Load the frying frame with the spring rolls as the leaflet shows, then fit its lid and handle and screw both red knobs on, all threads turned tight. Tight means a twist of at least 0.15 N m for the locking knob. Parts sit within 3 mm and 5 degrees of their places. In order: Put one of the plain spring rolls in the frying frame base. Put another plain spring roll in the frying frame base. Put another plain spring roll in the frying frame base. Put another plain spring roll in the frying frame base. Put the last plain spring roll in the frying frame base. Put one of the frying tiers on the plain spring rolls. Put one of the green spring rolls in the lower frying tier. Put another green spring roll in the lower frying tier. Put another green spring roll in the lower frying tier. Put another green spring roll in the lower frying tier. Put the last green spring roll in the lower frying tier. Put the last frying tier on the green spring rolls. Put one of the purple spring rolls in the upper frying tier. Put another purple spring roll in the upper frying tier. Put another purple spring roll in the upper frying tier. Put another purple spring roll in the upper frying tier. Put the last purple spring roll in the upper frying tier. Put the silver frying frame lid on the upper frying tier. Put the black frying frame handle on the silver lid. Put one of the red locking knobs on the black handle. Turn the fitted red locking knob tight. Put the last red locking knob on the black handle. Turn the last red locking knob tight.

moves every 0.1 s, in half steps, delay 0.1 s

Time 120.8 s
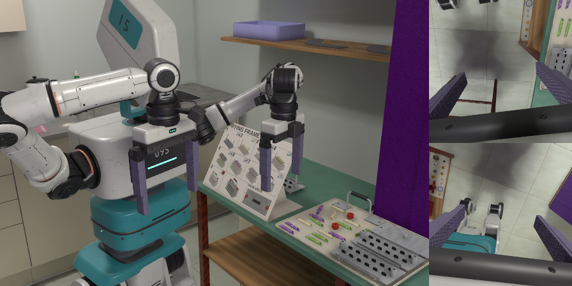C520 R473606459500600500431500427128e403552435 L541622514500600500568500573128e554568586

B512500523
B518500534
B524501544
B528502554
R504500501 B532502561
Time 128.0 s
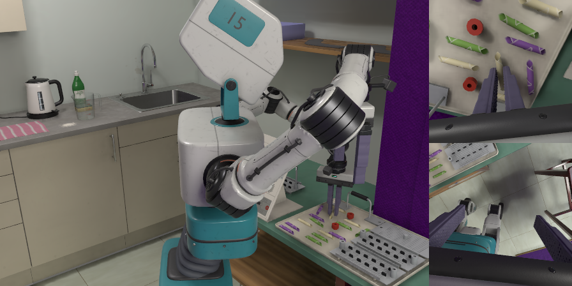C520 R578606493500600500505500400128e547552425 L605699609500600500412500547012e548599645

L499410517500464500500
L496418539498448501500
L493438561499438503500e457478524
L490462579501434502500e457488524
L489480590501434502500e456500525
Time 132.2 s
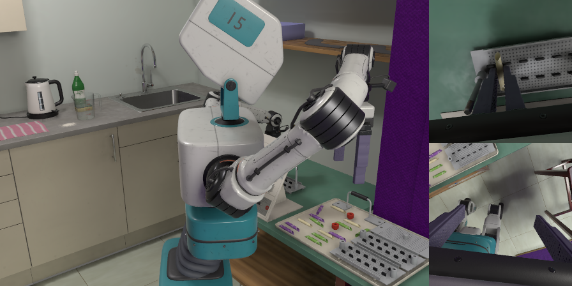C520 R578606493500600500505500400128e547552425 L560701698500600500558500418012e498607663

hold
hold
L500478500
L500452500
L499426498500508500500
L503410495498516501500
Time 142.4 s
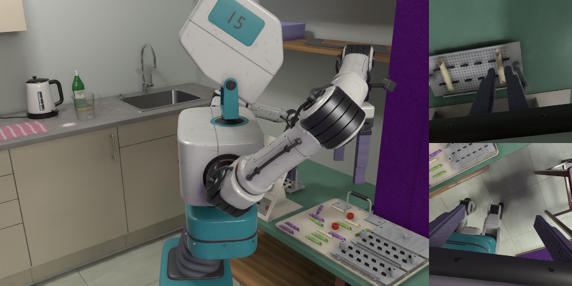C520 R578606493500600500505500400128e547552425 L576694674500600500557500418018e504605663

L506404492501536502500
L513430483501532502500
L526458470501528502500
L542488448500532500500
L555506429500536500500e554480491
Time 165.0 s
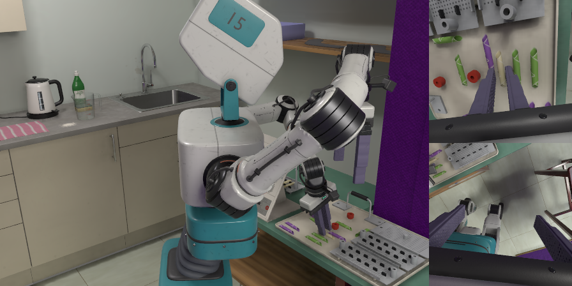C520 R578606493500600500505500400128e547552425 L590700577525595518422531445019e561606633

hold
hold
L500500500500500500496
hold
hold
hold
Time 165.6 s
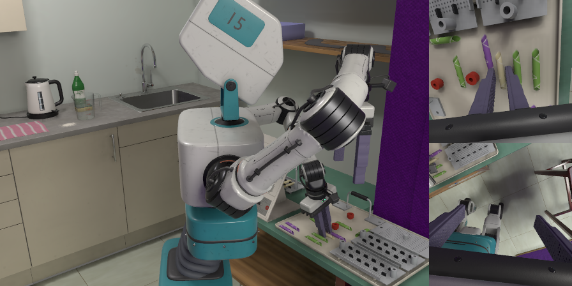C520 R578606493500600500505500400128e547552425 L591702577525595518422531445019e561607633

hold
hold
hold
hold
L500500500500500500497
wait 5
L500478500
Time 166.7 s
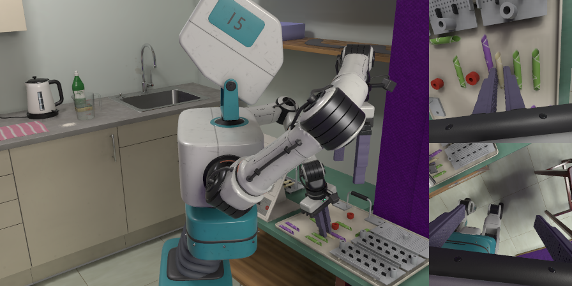C520 R578606493500600500505500400128e547552426 L591702577525595518422531445012e561607633

L501452502500498500500e494466508
L502430514500490500500
L507418534500480500500
L514432561500468500500
L517456585500460500500
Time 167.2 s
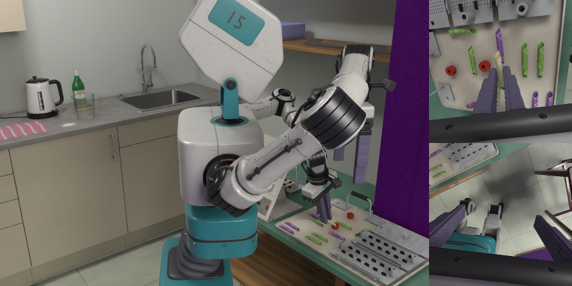C520 R578606493500600500505500400128e547552425 L591687581524595520427531439012e558598637

L518472599500456500500
L515478604502454499500
L511482604502456499500e454492534
L505482604501456502500
L501480605500456500500
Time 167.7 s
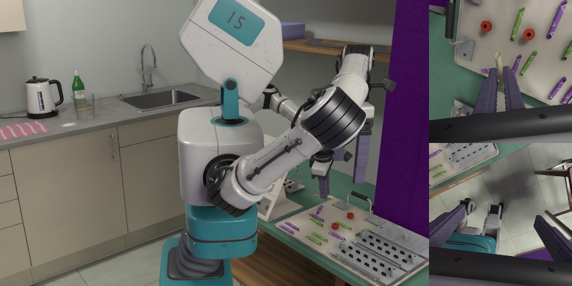C520 R578606493500600500505500400128e547552425 L595679605515595527454531417012e544596649

L494480605502456499500
L487480603502456499500
L482480600502456499500
L476480600502456499500
L470482600503456501500
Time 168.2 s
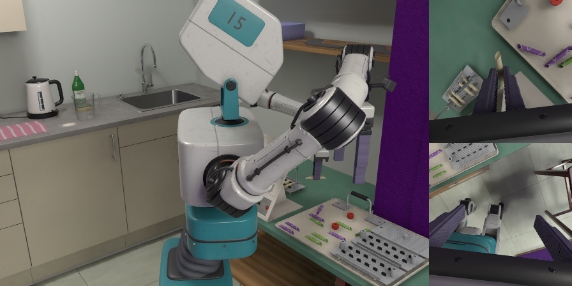C520 R578606493500600500505500400128e547552425 L593673636502595530497530405012e530597657

L465482598501456502500
L461480593500456500500e458502514
L456480592502456499500e456504512
L451484590502458499500e457504510
L453496581503464501500e461508509
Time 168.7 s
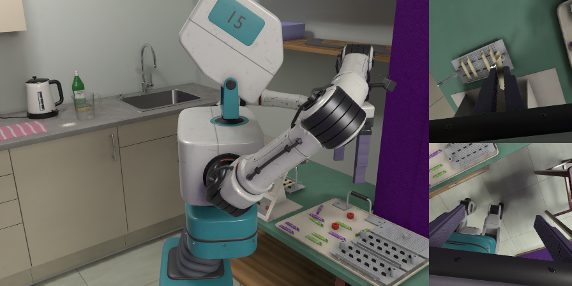C520 R578606493500600500505500400128e547552425 L583668663489595528537530412012e517599661

L459508568503472501500
L474520544503484501500
L490522520500494500500
L497514505
hold
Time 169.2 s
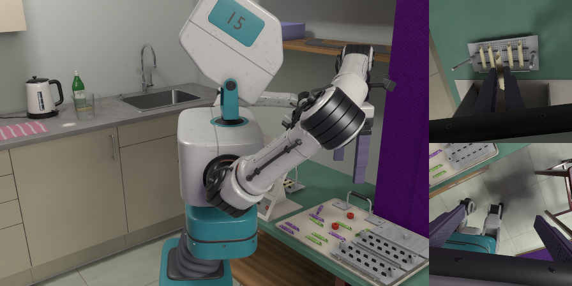C520 R578606493500600500505500400128e547552425 L573670678482595525555530422012e510601662

hold
hold
hold
L497520505
L493544511
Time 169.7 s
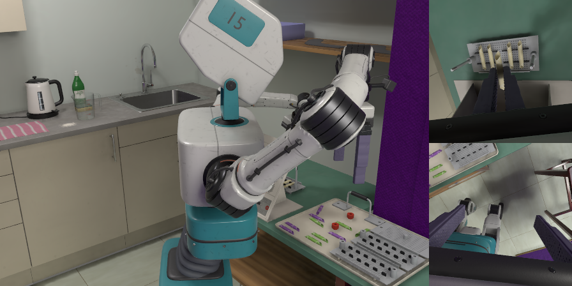C520 R578606493500600500505500400128e547552425 L573671678483595525555530422012e510601663

L487568519
L483586525
L482586527
L485576524
L489556516
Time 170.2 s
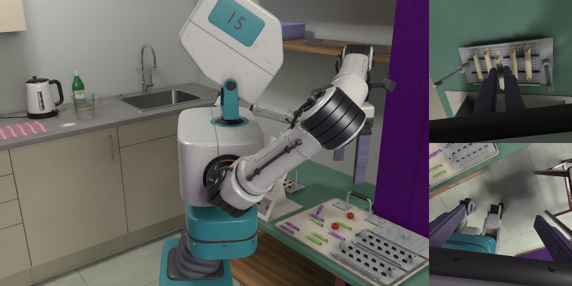C520 R578606493500600500506500400128e547552425 L569692684482595525555531422012e510604663

L495538510
L497524503
L500514500502500499506
hold
hold
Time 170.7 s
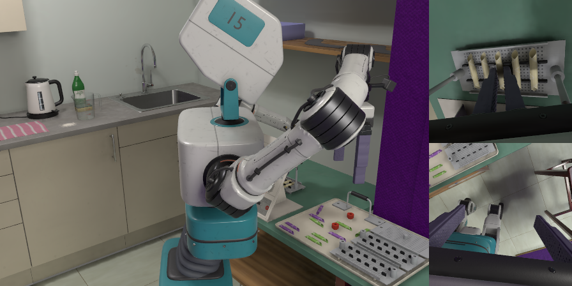C520 R578606493500600500505500400128e547552425 L568700686482595526555531423013e512605662

hold
hold
hold
L502476499
L502448499
L500420500497508499500
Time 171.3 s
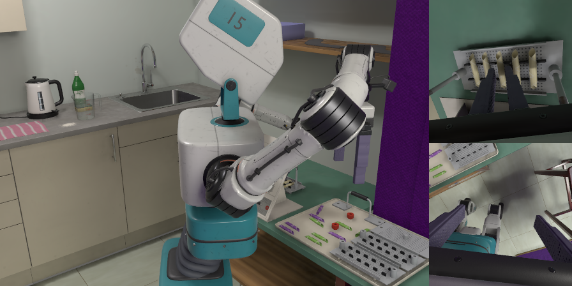C520 R578606493500600500505500400128e547552425 L568696686483595526555531423018e511605662

L503402497496516499500
L513404481496522499500
L527418460496528499500
L542446436496530499500
L555474417496530499500
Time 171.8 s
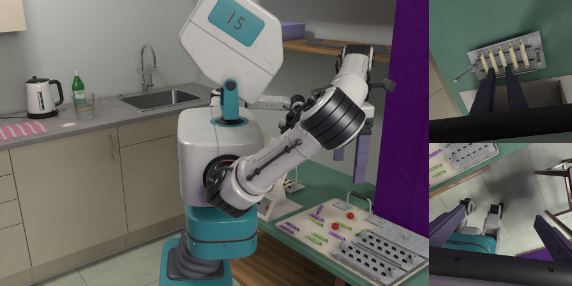C520 R578606493500600500505500400128e547552425 L573673680490596525539527412018e504604663

L561496409494530500500e548480493
L562504406493530498500e553478489
L557506405493530498500e554478486
L555506404494530500500e558484483
L557506404494530500500
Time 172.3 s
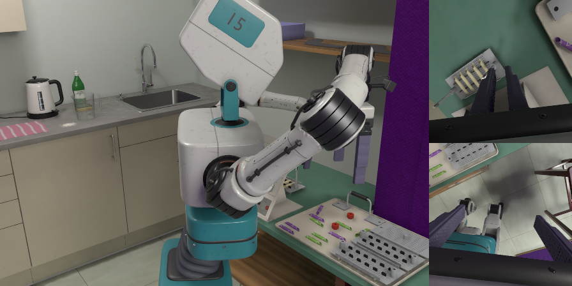C520 R578606493500600500505500400128e547553426 L587672657497597522515522404018e517599661

L554508402493530498500
L552508401492530501500
L552506401492532501528
L549506400494530500500
L547506400494530500500
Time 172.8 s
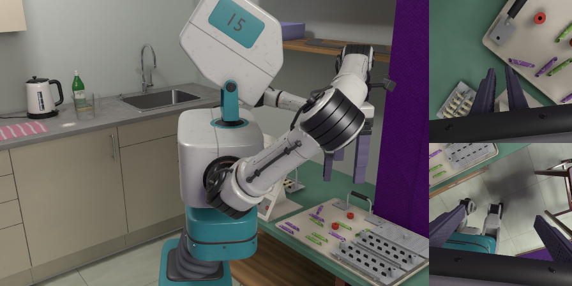C520 R578606493500600500506500400128e547553426 L604674627502599516483516403018e536596653

L545506399492530501500
L545506399492530501500e562494450
L542508398494530502500
L542506398494530502500
L540506396494532502500
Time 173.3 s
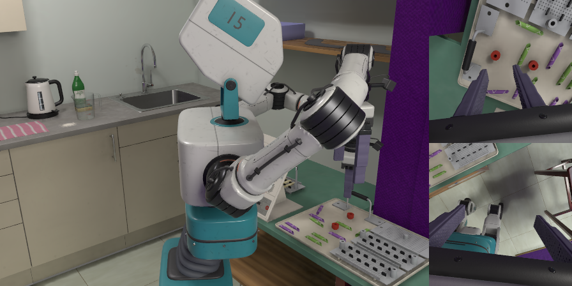C520 R578606493500600500505500400128e547552426 L616676598504599509456510411046e554595640

L538506397494532502500
L535506396494530502500
L535506396494530502500
L533508396494530502500
L532512397495528504500
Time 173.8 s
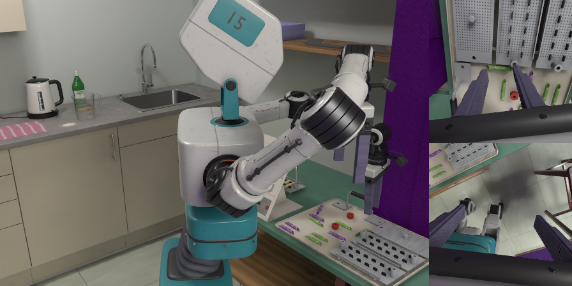C520 R578606493500600500505500400128e547552426 L627677570502600503431504428046e569598619

L528528407497526503500
L524542425496522501500
L515542455497514499500
L505532484
L501518497
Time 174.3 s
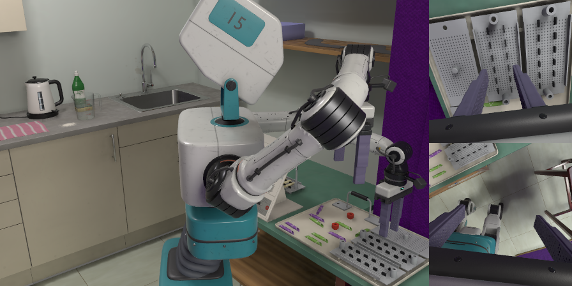C520 R578606493500600500505500400128e547552425 L633686550500600501418500442046e576605598

hold
L501500502500500500500
L501500502
hold
hold
L499524498
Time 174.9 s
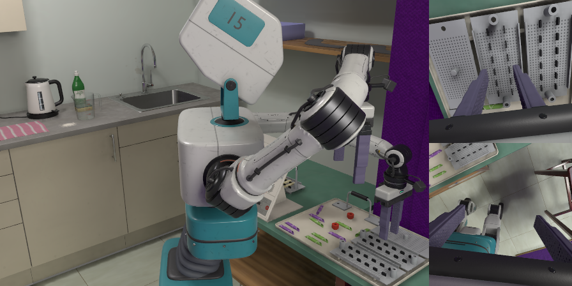C520 R578606493500600500505500400128e547552425 L633688550500600500418500442046e576607597

L499546498
L500554500
L501546502
L500532500
L500516500
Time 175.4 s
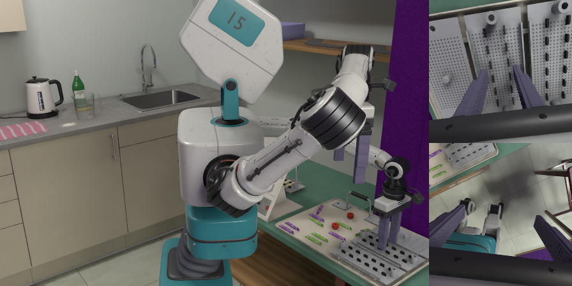C520 R578606493500600500505500400128e547552425 L633698550500600500419500442046e576612595

L500506500
hold
L500500500500500500460
L499500498500500500460
L499500498500500500460
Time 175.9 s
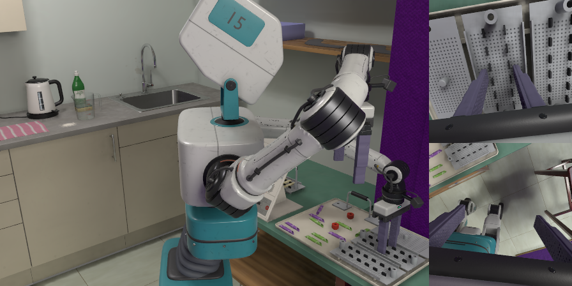C520 R578606493500600500505500400128e547552425 L633700550500600500419501442046e576613595

L500500500500500500463
hold
hold
L500486500
L500470500
L500440506
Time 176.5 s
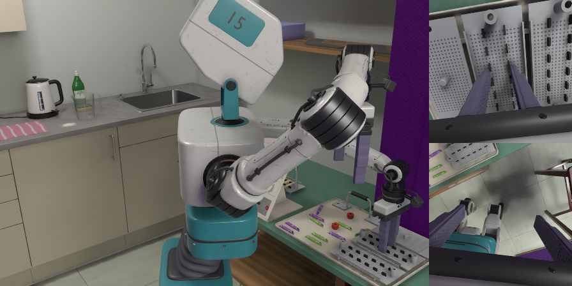C520 R578606493500600500505500400128e547552425 L633698550500600501418501442037e576613595

L495418516
Re501500502 L489418544e491446556
L481434569e481452576
L477450590e472466587
L475464597e465476587
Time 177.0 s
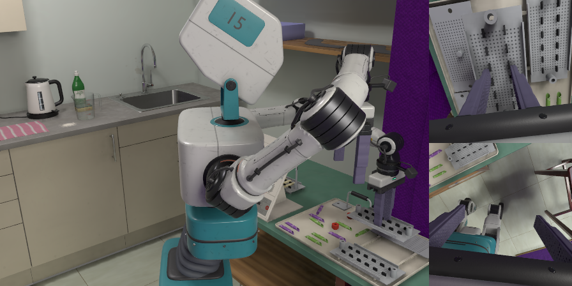C520 R578606493500600500505500400128e547552425 L629680561501600500418501442037e574601607

L472476600e464486581
L472480600e458486577
L472482602
L474482601
L474484599
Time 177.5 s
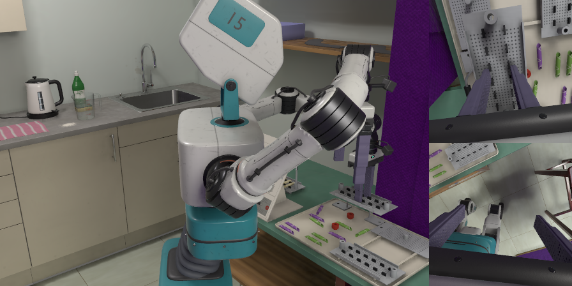C520 R578606493500600500505500400128e547552425 L622673589501600500418501442037e562597630

L474482599
L472482602
L472484602
L474484599
L474482599
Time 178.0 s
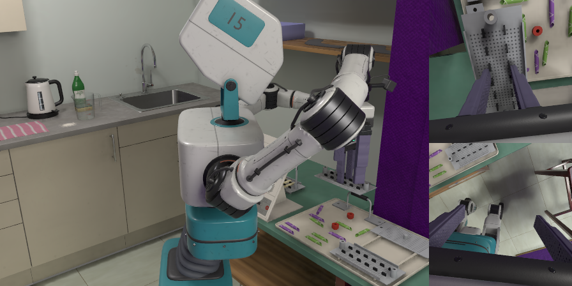C520 R578606493500600500505500400128e547552425 L614669617500600500418500442037e547596646

L474482601e453494530
L472484602
L474482601
L474482599
L474482599
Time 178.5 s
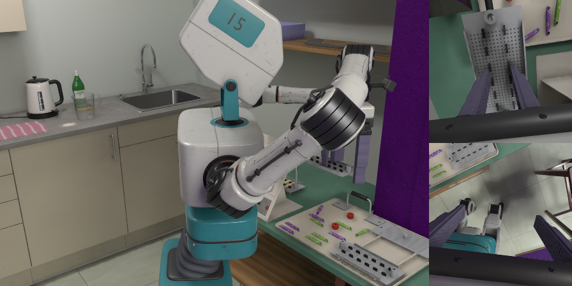C520 R578606493500600500506500400128e547553426 L607664645501600500418500442037e533597655

L472484602
L474484601
L474484599
L474484599
L474488601e500490500
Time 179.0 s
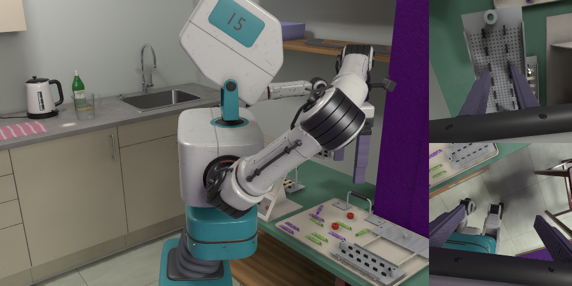C520 R578606493500600500505500400128e547553426 L599660673500600500418500442037e525598658

L474498595
L479506583
L485516556
L495518529
L499510511
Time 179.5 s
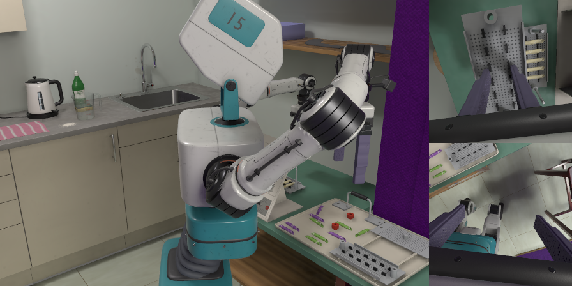C520 R578606493500600500505500400128e547552425 L593662694500600500418500442037e527597658

hold
hold
hold
hold
L478500490
L450502481
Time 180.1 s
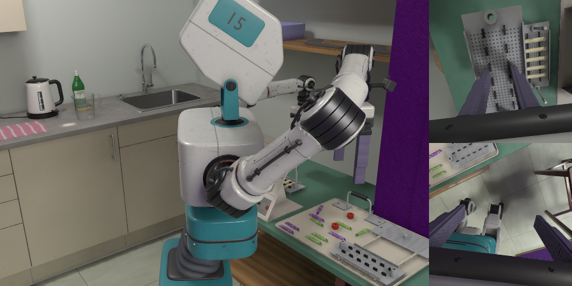C520 R578606493500600500505500400128e547552425 L593663695500600500418501442037e527598658

L422504475
L408508469
L414528469
L431546474
L460546486
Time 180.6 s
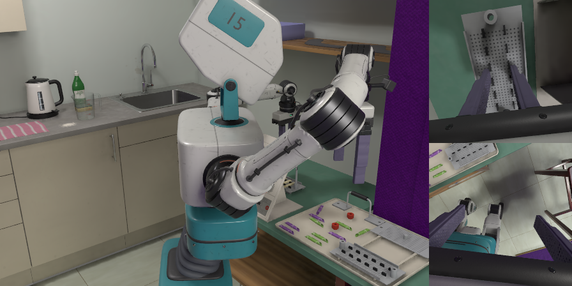C520 R578606493500600500505500400128e547552426 L571667687501600501418502442037e501604663

L485536494
L497520499
L500504500
hold
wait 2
L500506500
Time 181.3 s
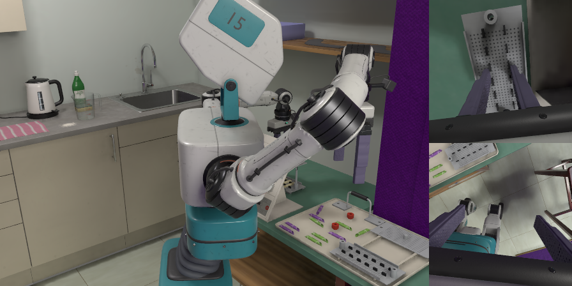C520 R578606493500600500505500400128e547552425 L568674686500600500419501442037e496606663

L499516503
L499520503
L500520500
L500518500
L498516501
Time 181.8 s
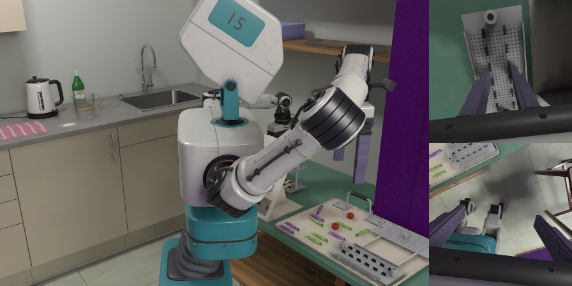C520 R578606493500600500505500400128e547552425 L568679686500600500418500442037e496606663

L500510500
hold
hold
hold
L500512500
L500528500
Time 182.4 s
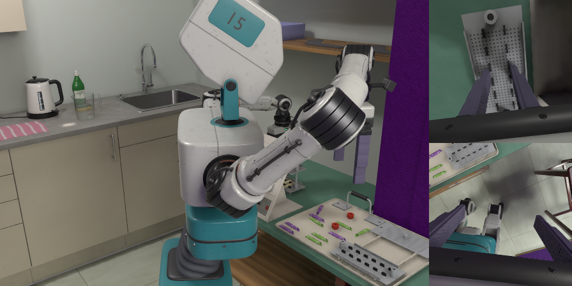C520 R578606493500600500505500400128e547552425 L568681686500600500419501442037e496606663

L500542500
L500548500
L500542500
L500530500
L500518500
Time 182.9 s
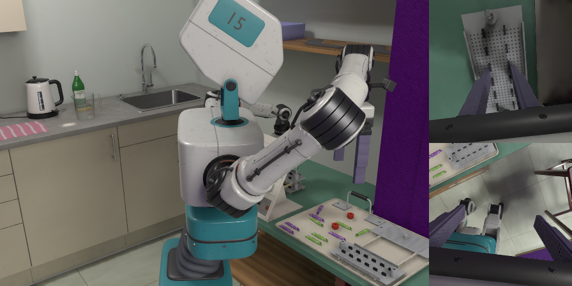C520 R578606493500600500505500400128e547552425 L568692686500600500418500442037e498606663

L500510500500500500510
L500504500500500500509
hold
hold
hold
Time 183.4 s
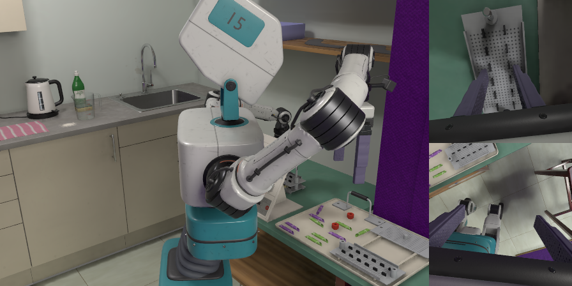C520 R578606493500600500505500400128e547552425 L568695686500600500419501442046e499606663

hold
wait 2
L500478500
L499452498
L501424497
L506408494500500500473
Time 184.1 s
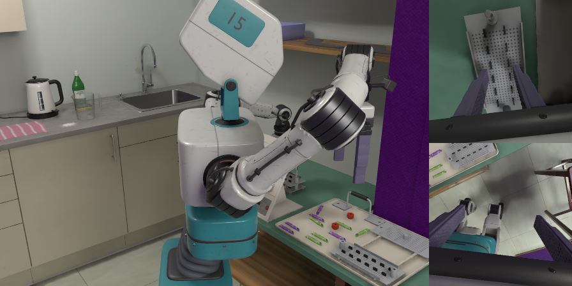C520 R578606493500600500505500400128e547552426 L568690686500600500418501442046e498606663

L522414478
L540432462
L559462443
L568488431
Re499500498 L571502426e565480493
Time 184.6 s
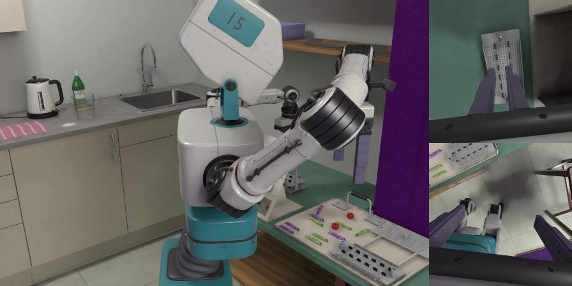C520 R578606493500600500505500400128e547552426 L576670678501600501418501442019e502604663

L569508423
L564508418
L556512414
L551512412
L543512406
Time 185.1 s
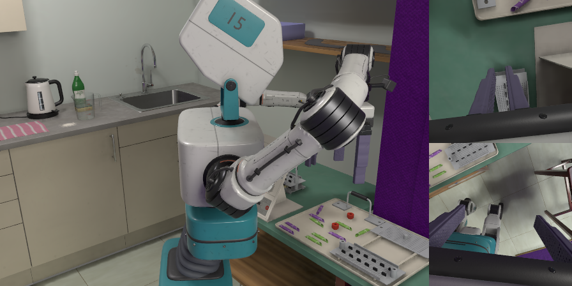C520 R578606493500600500505500400128e547552426 L595672656500600501418500442019e520600660

L533512403
L526510401e546492481
L515512398498500501500e542492480
L504512398e539490479
L494512399
